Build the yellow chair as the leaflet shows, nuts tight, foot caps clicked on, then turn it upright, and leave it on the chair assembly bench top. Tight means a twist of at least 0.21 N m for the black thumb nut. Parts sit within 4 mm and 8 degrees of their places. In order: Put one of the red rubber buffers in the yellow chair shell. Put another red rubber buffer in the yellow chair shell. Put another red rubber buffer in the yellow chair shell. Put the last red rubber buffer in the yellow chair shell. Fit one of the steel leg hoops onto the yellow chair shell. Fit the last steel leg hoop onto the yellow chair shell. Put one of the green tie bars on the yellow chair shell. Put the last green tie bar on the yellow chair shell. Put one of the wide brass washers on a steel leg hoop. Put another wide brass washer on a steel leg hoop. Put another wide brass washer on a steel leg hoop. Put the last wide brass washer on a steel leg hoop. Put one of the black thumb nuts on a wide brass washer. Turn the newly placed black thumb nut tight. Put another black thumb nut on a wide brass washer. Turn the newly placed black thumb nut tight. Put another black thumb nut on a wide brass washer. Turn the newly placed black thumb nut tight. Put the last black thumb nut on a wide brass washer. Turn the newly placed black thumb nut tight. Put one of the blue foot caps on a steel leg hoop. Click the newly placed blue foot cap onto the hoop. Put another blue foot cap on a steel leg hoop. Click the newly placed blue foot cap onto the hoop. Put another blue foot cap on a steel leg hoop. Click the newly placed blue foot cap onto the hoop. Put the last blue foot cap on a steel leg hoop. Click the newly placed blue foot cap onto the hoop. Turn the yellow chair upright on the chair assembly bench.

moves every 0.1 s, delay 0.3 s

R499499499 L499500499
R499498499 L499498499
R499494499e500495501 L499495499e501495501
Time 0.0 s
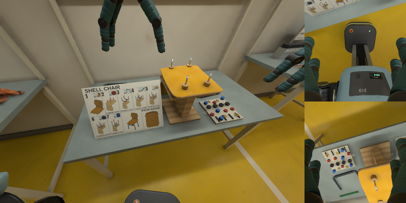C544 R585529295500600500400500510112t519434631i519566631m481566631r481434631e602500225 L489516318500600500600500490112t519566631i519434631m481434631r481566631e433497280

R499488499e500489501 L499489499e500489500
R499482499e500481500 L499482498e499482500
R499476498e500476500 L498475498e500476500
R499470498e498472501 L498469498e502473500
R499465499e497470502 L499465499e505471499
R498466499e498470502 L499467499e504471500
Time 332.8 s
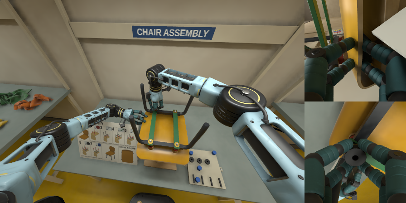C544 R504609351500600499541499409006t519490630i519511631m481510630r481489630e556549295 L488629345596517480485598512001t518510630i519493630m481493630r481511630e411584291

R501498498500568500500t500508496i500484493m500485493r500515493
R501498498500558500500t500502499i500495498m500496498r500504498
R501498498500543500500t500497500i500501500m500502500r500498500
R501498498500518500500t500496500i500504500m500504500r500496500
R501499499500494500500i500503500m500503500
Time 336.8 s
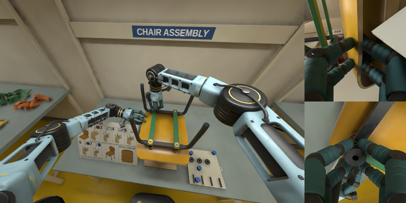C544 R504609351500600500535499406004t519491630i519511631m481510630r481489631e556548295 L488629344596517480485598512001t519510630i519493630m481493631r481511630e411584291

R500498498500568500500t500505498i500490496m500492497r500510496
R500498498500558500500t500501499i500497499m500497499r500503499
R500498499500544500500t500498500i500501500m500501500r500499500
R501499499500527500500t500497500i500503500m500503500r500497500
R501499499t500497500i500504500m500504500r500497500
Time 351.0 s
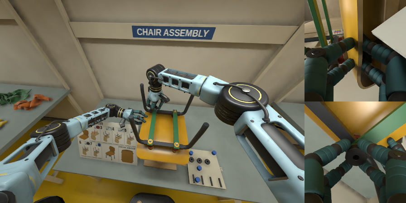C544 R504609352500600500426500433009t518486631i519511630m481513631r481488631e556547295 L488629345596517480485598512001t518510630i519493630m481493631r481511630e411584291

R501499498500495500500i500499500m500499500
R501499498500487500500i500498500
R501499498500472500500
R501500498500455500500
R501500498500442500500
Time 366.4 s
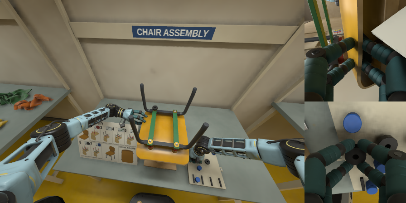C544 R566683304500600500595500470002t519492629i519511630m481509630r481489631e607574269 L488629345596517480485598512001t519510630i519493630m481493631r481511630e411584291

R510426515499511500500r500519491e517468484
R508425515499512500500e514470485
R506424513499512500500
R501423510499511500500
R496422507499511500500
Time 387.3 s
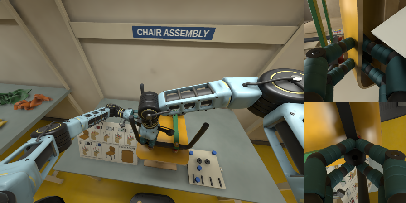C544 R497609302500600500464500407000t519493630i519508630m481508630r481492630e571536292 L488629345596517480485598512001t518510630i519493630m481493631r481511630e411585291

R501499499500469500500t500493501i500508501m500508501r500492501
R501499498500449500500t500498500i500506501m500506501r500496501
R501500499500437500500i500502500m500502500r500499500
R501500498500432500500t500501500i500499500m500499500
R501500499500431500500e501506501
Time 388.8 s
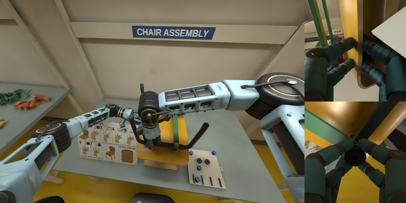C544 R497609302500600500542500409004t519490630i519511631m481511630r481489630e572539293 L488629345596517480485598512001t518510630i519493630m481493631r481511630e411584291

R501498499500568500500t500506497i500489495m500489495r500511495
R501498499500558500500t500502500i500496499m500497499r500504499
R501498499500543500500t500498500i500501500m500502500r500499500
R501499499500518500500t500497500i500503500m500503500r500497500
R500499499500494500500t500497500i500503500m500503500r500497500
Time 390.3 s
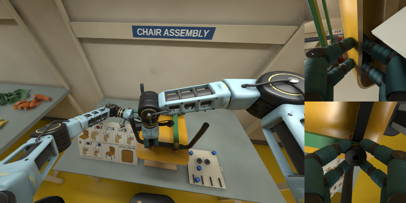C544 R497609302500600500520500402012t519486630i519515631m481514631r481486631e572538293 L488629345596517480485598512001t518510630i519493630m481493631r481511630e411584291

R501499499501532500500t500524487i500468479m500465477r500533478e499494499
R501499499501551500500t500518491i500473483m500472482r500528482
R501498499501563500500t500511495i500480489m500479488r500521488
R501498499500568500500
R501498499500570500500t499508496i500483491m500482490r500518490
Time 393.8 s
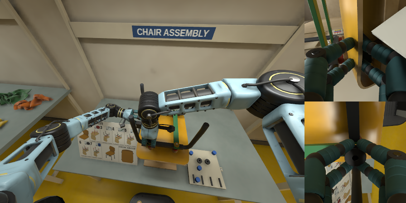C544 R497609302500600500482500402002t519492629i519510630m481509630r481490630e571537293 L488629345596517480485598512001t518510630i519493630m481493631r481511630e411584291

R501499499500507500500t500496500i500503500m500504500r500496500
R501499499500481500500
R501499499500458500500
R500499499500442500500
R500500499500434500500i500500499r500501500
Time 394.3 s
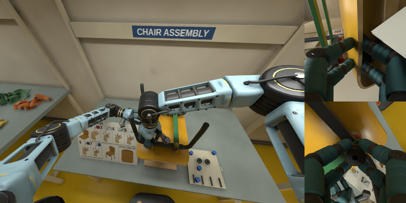C544 R497609302500600500429500429009t519488630i519513631m481512630r481486631e571534292 L488629345596517480485598512001t518510630i519493630m481493631r481511630e411584291

R501500498500431500500
R501500498500430500500
R501499498501436501500t499502501i500496500m500498501r500504500
R501499499500448501500
R501500498i500497501m500497501
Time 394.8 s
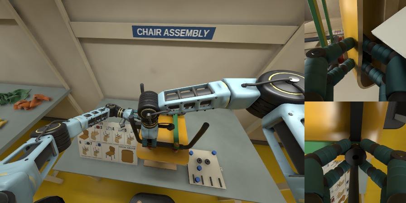C544 R497609302500600499491499400012t519487630i519515631m481514630r481486631e571537293 L488629345596517480485598512001t518510630i519493630m481493631r481511630e411584291

R501500499500493500500t500504498i500492497m500492497r500508497
R501500499501519500500t500514494i500479490m500479490r500521490
R501500499501542500500t500515493i500477488m500477488r500523488e498493499
R501499499501558500500t500511495i500483491m500482491r500517491
R501499499500566500500t499509496i500485492m500484492r500516492
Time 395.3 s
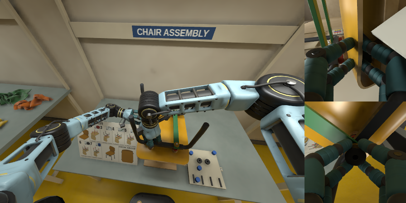C544 R497609302500600499549500413005t519489630i519511630m481511631r481490630e572539293 L488629345596517480485598512001t518510630i519493630m481493631r481511630e411584291

R501499499500570500500t499507497i500486493m500485493r500514493
R501499499500571500500t499506498i500488494m500487494r500513494
R501499499500564500500t499505498i500489495m500489495r500511495
R501499499500552500500t499499500i500497498m500496498r500503498
Rt499493502i500505501m500505501r500494501
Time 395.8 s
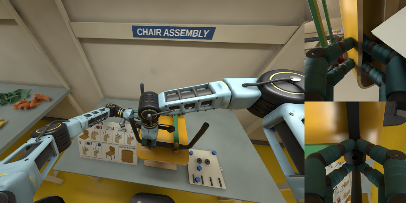C544 R497609302500600500473500404000t519493629i519508629m481508630r481493629e571537293 L488629345596517480485598512001t518510630i519493630m481493631r481511630e411584291

R501499499500506500500t500491501i500508501m500508501r500491501
R501499499500481500500t500491501i500509501m500508501r500491501
R501499498500458500500t500494501i500508501m500508501r500492501
R500500498500442500500t500499501i500506501m500506501r500497501
R501500498500434500500i500501500m500501500r500500501
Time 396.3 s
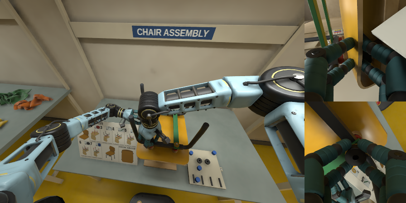C544 R497609302500600500428500431007t519487630i519511630m481511630r481489630e571535292 L488629345596517480485598512001t518510630i519493630m481493631r481511630e411584291

R501500498500431500500i500499500m500499500r500501500
R501500499500430500500i500498500m500498500
R501499499500436500500t500506500i500495500m500495500r500506500e500505501
R500500499500448500500m500495500
Ri500495500m500495500r500505500
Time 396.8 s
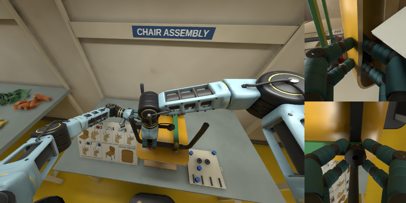C544 R497609302500600500501500400019t519483631i519518631m481518631r481483631e571538293 L488629345596517480485598512001t518510630i519493630m481493631r481511630e411584291

R501500498500494500500t500503499i500498499m500497499r500503499
R501499498500519500500t500505497i500492497m500492497r500508496
R501499498500542500500t500507497i500489496m500490496r500511495
R501499498501558500500i500489496m500490496r500511495
R501499498501566500500t500509496i500487494m500486493r500515493
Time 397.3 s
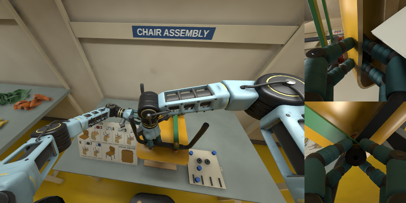C544 R497609302500600500549500413008t519489631i519514631m481512631r481487631e572539293 L488629345596517480485598512001t518510630i519493630m481493631r481511630e411584291

R501499499500569500500
R501499499500570501500m500488495r500514494e498491498
R501498499500564500500t500504499i500494498m500494498r500507498
R501498499500552500500t500499500i500500501m500501500r500499500
R501498498500536500500t500497500i500502500m500502500r500498500
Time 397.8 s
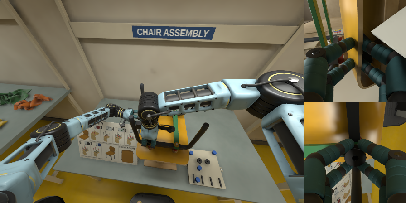C544 R497609302500600500473500404003t519491630i519511630m481510630r481489630e571537293 L488629345596517480485598512001t518510630i519493630m481493631r481511630e411584291

Rt500496500i500504500m500504500r500496500
hold
hold
R501500499t500498500i500500499
Ri500501500m500501500r500499500
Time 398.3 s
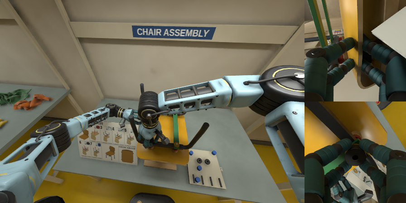C544 R497609302500600500425500434009t519488630i519513631m481513631r481487631e571534292 L488629345596517480485598512001t518510630i519493630m481493631r481511630e411584291

Rt499498500r500499500
Rt499498501
R500499499500496500500m500501501r500499500
R500499498500487500500
R501500498500472500500
R501500498500455500500
R501500499500442500500
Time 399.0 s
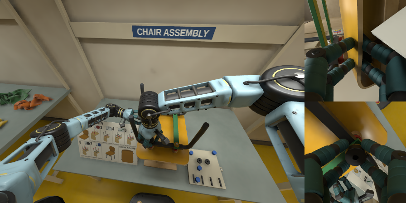C544 R497609302500600500425500434016t518483631i519516631m481516631r481484631e571534292 L488629345596517480485598512001t518510630i519493630m481493631r481511630e411584291

R501499499500434500500
R501499499500431500500
R501500499500430501500
R501500499500437501500t500505500i500496501m500494500r500505500
R501500499500449501500
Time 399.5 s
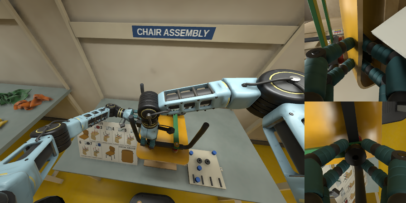C544 R497609302500600500473500404016t518483631i519516631m481516631r481483631e571537293 L488629345596517480485598512001t518510630i519493630m481493631r481511630e411584291

Rt500505500i500496500
R501499498501493500500t500504498i500494498m500493497r500505498
R501499499501519500500t500510496i500486494m500485493r500514494
R501499499501542500500m500485493e498493499
R501499499500558500500r500511495
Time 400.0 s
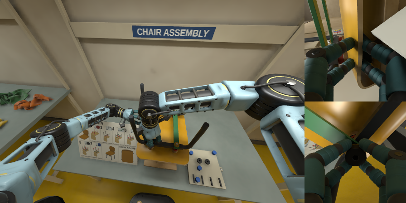C544 R497609302500600499551500414009t518488631i519513631m481512632r481488631e572540293 L488629345596517480485598512001t518510630i519493630m481493631r481511630e411584291

R501499499500566500500r500510496
R501499499500569500500m500488495r500509496
R501498499500570500500t500505498i500491496m500489496r500508497
R501498499500564500500t500504498i500493497m500491496r500507497
R501498499500552500500t500499500i500499499m500497498r500501499
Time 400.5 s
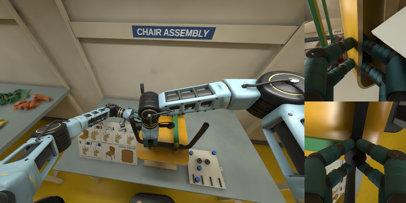C544 R497609302500600500501500400001t519492630i519509630m481509630r481492629e572538293 L488629345596517480485598512001t518510630i519493630m481493631r481511630e411584291

Rt499494501i500505501m500505500r500494501
R501499499500507500500t499492501i500507501m500507500r500492501 Lt501474484i499531480m499534476
R501499499500481500500t499492501i500507501m500507501r500492501
R500499498500458500500i500507501m500506501
R500500498500442500500t500499500r500498500
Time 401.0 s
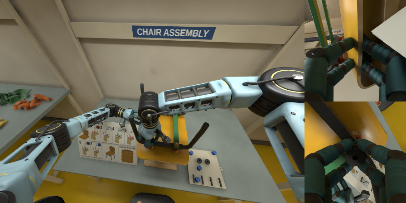C544 R497609302500600500428500430006t519488630i519511630m481512630r481489630e571535292 L488629345596517480485598512001t518510630i519493630m481493631r481511630e411584291

R501500498500434500500i500501500m500501500e502505501
R501500498500431500500i500499500m500499500r500501500
R501499499500430500500
R501499499500436500500t500505500i500495500m500495500r500504500
R501500499500448500500i500495500m500495500r500504500
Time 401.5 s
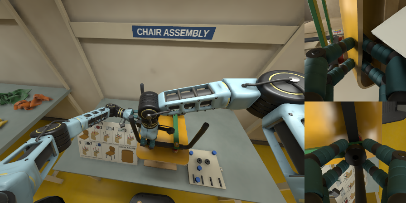C544 R497609302500600500472500404019t518483631i519518631m481518631r481483631e571537293 L488629345596517480485598512001t519510630i519493630m481493631r481511630e411584291

R501500498t500505500i500495500m500495500r500504500
R501500498501494500500t500501500i500498499m500498499r500501500
R501499498501519500500t500504498i500492496m500492496r500507497
R501500499500542500500t500509496i500484493m500486493r500515493
R501499499500558500500t500512494i500480490m500481490r500520490
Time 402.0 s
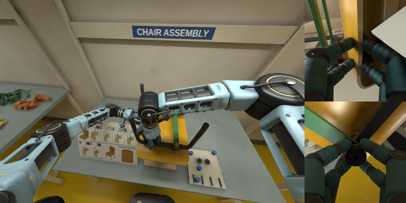C544 R497609302500600500551499414009t518488631i519514632m481513631r481486631e572539293 L488629345596517480485598512001t519510630i519493630m481493631r481511630e411584291

R500499499500566501500t500513493i500480489m500478488r500521489
R500498499500569500500t500512494i500480489
R501498499500570500500i500479488m500478488r500521488e498490498
R501498499500564500500t500506498i500489495m500489495r500511495
R501498499501552500500t500499500i500501500m500501500r500500501
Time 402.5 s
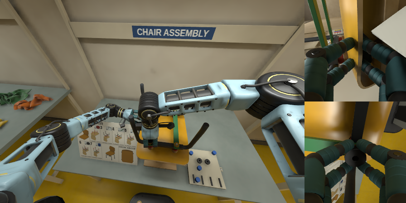C544 R497609302500600500501500400002t519491629i519509629m481510629r481489630e571538293 L488629345596517480485598512001t519510630i519493630m481493631r481511630e411584291

Rt500497500i500502500m500503500r500498500
R501498499500507500500i500502500r500498500
R500499499500481500500
R500499499500458500500
R500500499500442500500
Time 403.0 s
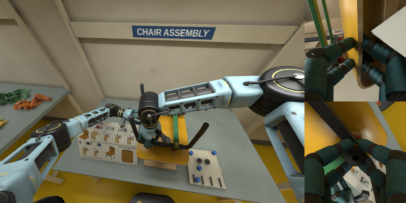C544 R497609302500600500428500430007t519489629i519512630m481513630r481488630e571535292 L488629345596517480485598512001t519510630i519493630m481493631r481511630e411584291

R501500499500434500500i500498499
R501500498500431500500
R501500498500430500500i500497499
R501499498500436500500t500500502i500497501m500499502r500503501
R501500498500448500500i500498501
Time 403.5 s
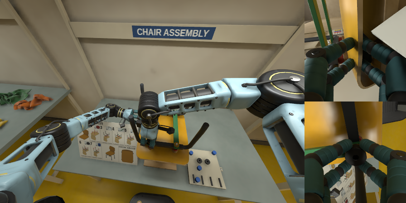C544 R497609302500600500482500402009t519489629i519514630m481513629r481486630e571537293 L488629345596517480485598512001t519510630i519493630m481493631r481511630e411584291

R501500499i500498501m500498502
R501500499501493500500t500508497i500486494m500487494r500514494
R501500499501519500500t499517492i500473485m500474486r500527485
R501500499500543500500t499517491i500473484m500474484r500527484
R501499499500558500500t499511494i500480489m500481489r500520489e499492499
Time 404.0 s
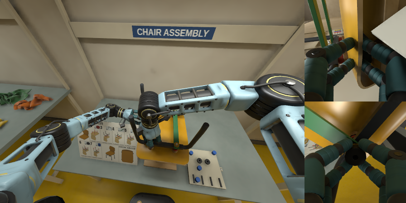C544 R497609302500600500551500414007t519489631i519512631m481511631r481489631e572539293 L488629345596517480485598512001t519510630i519493630m481493631r481511630e411584291

R501499499500566500500t499507497i500485493m500485493r500515493
R501499499500569500500t499505498i500488494m500488494r500512494
R501499499500571500500t499504499i500490496m500490496r500510496
R501499499500564500500t499503499i500491496m500492496r500509496
R501499499500552500500t499499500i500498499m500498499r500502499
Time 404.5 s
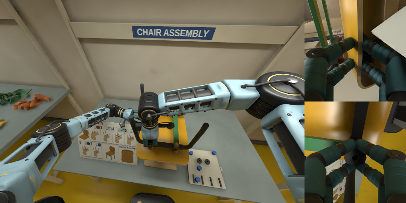C544 R497609302500600500492500400000t519493629i519508630m481508629r481493630e571538293 L488629345596517480485598512001t519510630i519493630m481493631r481511630e411585291

R501499499500535500500t500493501i500506500m500505500r500494500
R501499499500520500500t500491501i500508501m500508501r500491501
Rt500491501i500509501m500508501r500491501
Rt499495501i500508501m500508501r500492501
Rt500499501i500506501r500497501
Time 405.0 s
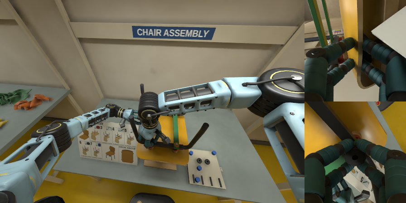C544 R497609302500600500427500432005t519489630i519510630m481511630r481490630e571536292 L488629345596517480485598512001t519510630i519493630m481493631r481511630e411585291

Ri500502500m500501500r500500501
R501500499500498500500t500501500i500499500m500498500r500501500
R501500498500491500500i500498500
R501500498500480500500
R501500498500463500500
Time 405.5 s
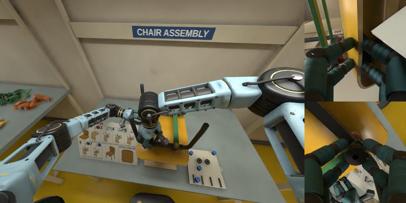C544 R497609302500600500424500436020t519483631i519519631m481519631r481482632e571535292 L488629345596517480485598512001t519510630i519493630m481493631r481511630e411585291

R501500498500448500500
R501500499500437500500
R500499499501432501500
R500499499501431501500
R501499498500432500500t500505500i500495500m500496500r500505500
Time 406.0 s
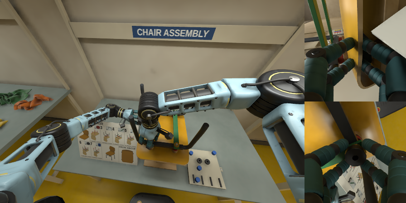C544 R497609302500600499456500410018t519483631i519517631m481516631r481483631e571537293 L488629345596517480485598512001t519510630i519493630m481493631r481511630e411585291

R501500498500442500500
R501500499500457500500t500505500i500495500m500496500r500505500
R501500499500482500500t500503499i500496499m500496499r500504499e499500500
R501499499501506500500t500507497i500489495m500490496r500511495
R501499498501532500500t500510494i500482491m500484492r500518491
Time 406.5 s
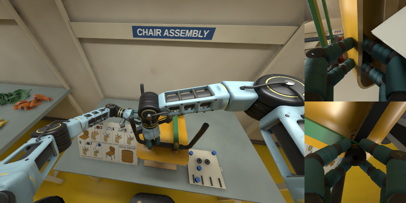C544 R497609302500600500542500409010t519487631i519514631m481513631r481487631e572540293 L488629345596517480485598512001t519510630i519493630m481493631r481511630e411585291

R501499498501551500500t500509496i500484492
R500499499500563500500i500485493m500485493
R500498499500568500500t500509495i500482491m500482491r500519490
R500498499500570500500t500510495r500520490
R501498498500568500500t500507497i500486494m500486494r500515493e498490498
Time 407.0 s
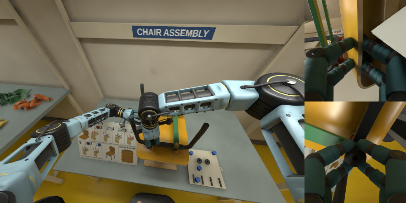C544 R497609302500600500519500402003t519492629i519510630m481510629r481489630e572539293 L488629345596517480485598512001t519510630i519493630m481493631r481511630e411584291

R501498498500558500500t500502499i500495498m500496498r500505498
R501498499500543500500t499498501i500502501m500503501r500496501
R501498499500518500500t499496500i500504500m500505500r500495500
R501499499500494500500m500504500r500496500
R501499499500468500500
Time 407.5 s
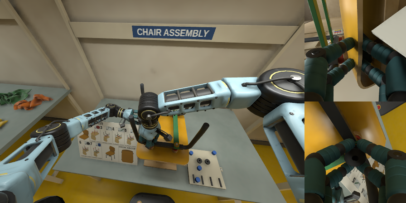C544 R497609302500600500441500419001t520492629i519510630m481508629r481491629e571536292 L488629345596517480485598512001t519510630i519493630m481493631r481511630e411584291

R501499499500449500500
R501499499500437500500t500499501
R501499498500432501500m500501500
R501500498500431501500t500499501
R501500498500432500500t500501502i500498501m500499502r500502501
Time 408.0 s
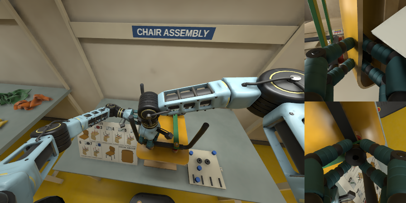C544 R497609302500600500456500410009t519489629i519514630m481513629r481486630e571536292 L488629345596517480485598512001t519510630i519493630m481493631r481511630e411584291

R501500498500442500500
R501500499501457500500i500497501m500498501r500503501
R501500499501482500500t499505498i500493498m500494498r500506498
R501500499501506500500t499514493i500479490m500480490r500520490
R501500499500532500500t500518491i500474486m500474486r500525486
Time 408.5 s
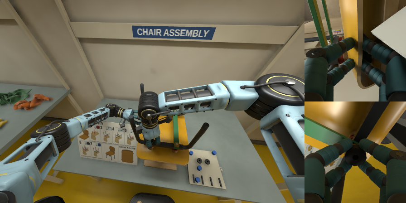C544 R497609302500600499541499409008t519489631i519513631m481512631r481487631e572539293 L488629345596517480485598512001t519510630i519493630m481493631r481511630e411584291

R501500499500551500500t500513494i500481490m500480490r500518491e499493499 Lt499474484i501531480m501534476r501459462
R501499499500563500500t499508497i500486493m500486493r500513494
R501499499500568500500t499504499i500490496m500490496r500510496
R501499499500570500500t499502499i500493497m500493497r500507497
R501499499500568500500t499502499i500495498m500494498r500506498
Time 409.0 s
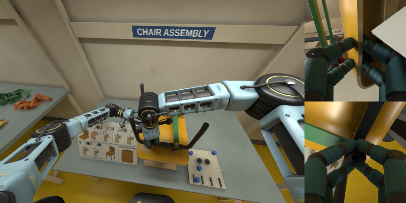C544 R497609302500600500528500404000t520495629i519507629m481507629r481493629e572539293 L488629345596517480485598512001t519510630i519493630m481493631r481511630e411584291

R501499499500558500500t499499500i500498499m500497499r500503499
R501499499500544500500t499494501i500504500m500503500r500496500
R501500499500527500500t499491501i500507501m500507501r500492501
Rt499491501i500508501m500507501r500492501
Rt500493501i500508501m500507501r500492501
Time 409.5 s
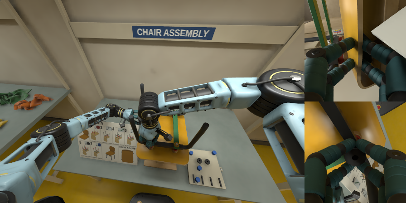C544 R497609302500600500441500419000t519493630i519509630m481509630r481492630e571536293 L488629345596517480485598512001t518510630i519493630m481493631r481511630e411585291

Rt500497501i500506501m500506501r500496501
Rt500500501m500502500r500499500
Rt500501500i500500501m500499500
R501499498500495500500i500499500r500501500
R501499498500487500500i500498500m500499500
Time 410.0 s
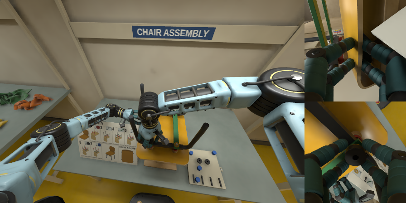C544 R497609302500600500424500435020t519482632i519518631m481518631r481482631e571536292 L488629345596517480485598512001t518510630i519493630m481493631r481511630e411585291

R501499498500473500500
R501499499500456500500
R501500499500442500500
R500500499500434501500
R501500499500431501500
R501499498501430501500
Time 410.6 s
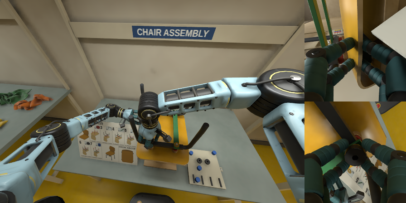C544 R497609302500600500441500419017t519483631i519517631m481517631r481483631e571536293 L488629345596517480485598512001t518510630i519493630m481493631r481511630e411585291

R501499498501436500500t500505500i500494500m500495500r500505500e501502500
R501499498501448500500
R500500499t500505500m500495500r500505500
R500500499500494500500t500502499i500495498m500496499r500504499
R501500499500520500500t500506497i500488495m500490496r500511496
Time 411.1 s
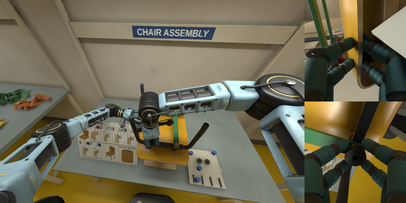C544 R497609302500600500528500404015t519485631i519515631m481516631r481484631e572539293 L488629345596517480485598512001t518510630i519493630m481493631r481511630e411584291

R501500499500542500500t500508496i500483492m500486493r500515493
R501499499500558500500i500486493r500513494
R500499499500566500500
R501499499500569500500t500507497i500486494m500487494r500513494
R501499499500570500500i500485493m500486493r500514493
